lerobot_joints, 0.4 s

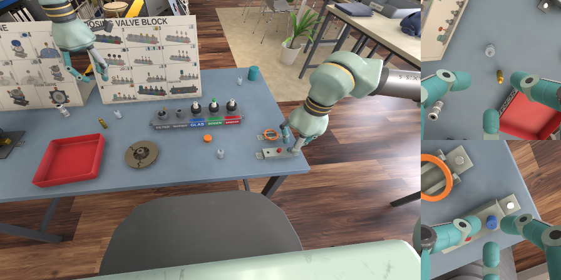R joints 100 63 -102 126 -119 102 0, 391 -297 51, 0 1 -100, -86 -51 0, 24, tips 0 -20 146, 17 10 147, -17 10 146. L joints 115 28 -120 53 -98 109 -134, 627 297 187, 0 0 -100, -47 -88 0, 45, tips 0 31 147, 26 -16 146, -26 -15 147. Torso joints 300. Base. Head -6 52. Camera 101 -8 487, 61 -6 -79, -10 -99 0
{"right_j1.pos": 100.4, "right_j2.pos": 62.9, "right_j3.pos": -102.1, "right_j4.pos": 125.5, "right_j5.pos": -119.5, "right_j6.pos": 102.2, "right_j7.pos": -0.4, "right_grip.pos": 17, "right_thumb_x.pos": 0.0, "right_thumb_y.pos": -20.1, "right_thumb_z.pos": 146.5, "right_index_x.pos": 16.9, "right_index_y.pos": 9.7, "right_index_z.pos": 146.6, "right_middle_x.pos": -17.2, "right_middle_y.pos": 10.1, "right_middle_z.pos": 146.3, "left_j1.pos": 114.9, "left_j2.pos": 27.9, "left_j3.pos": -119.7, "left_j4.pos": 52.9, "left_j5.pos": -97.7, "left_j6.pos": 109.4, "left_j7.pos": -133.9, "left_grip.pos": 32, "left_thumb_x.pos": 0.0, "left_thumb_y.pos": 30.6, "left_thumb_z.pos": 146.8, "left_index_x.pos": 26.1, "left_index_y.pos": -15.8, "left_index_z.pos": 146.5, "left_middle_x.pos": -26.3, "left_middle_y.pos": -14.9, "left_middle_z.pos": 146.8, "t1.pos": 299.8, "forward.pos": 0.0, "left.pos": 0.0, "turn_left.pos": 0.0, "pan.pos": -5.9, "tilt.pos": 52.0}

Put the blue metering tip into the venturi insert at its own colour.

{"right_j1.pos": 98.0, "right_j2.pos": 63.0, "right_j3.pos": -102.6, "right_j4.pos": 125.5, "right_j5.pos": -121.0, "right_j6.pos": 100.0, "right_j7.pos": 0.7, "right_grip.pos": 17, "right_thumb_x.pos": 0.0, "right_thumb_y.pos": -20.2, "right_thumb_z.pos": 146.5, "right_index_x.pos": 16.3, "right_index_y.pos": 9.2, "right_index_z.pos": 146.3, "right_middle_x.pos": -17.2, "right_middle_y.pos": 10.2, "right_middle_z.pos": 146.3, "left_j1.pos": 114.9, "left_j2.pos": 27.9, "left_j3.pos": -119.7, "left_j4.pos": 52.9, "left_j5.pos": -97.7, "left_j6.pos": 109.4, "left_j7.pos": -133.9, "left_grip.pos": 31, "left_thumb_x.pos": 0.0, "left_thumb_y.pos": 30.7, "left_thumb_z.pos": 146.8, "left_index_x.pos": 25.8, "left_index_y.pos": -16.2, "left_index_z.pos": 146.4, "left_middle_x.pos": -26.9, "left_middle_y.pos": -14.3, "left_middle_z.pos": 146.7, "t1.pos": 299.8, "forward.pos": -0.1, "left.pos": 0.0, "turn_left.pos": 0.0, "pan.pos": -5.7, "tilt.pos": 52.0}
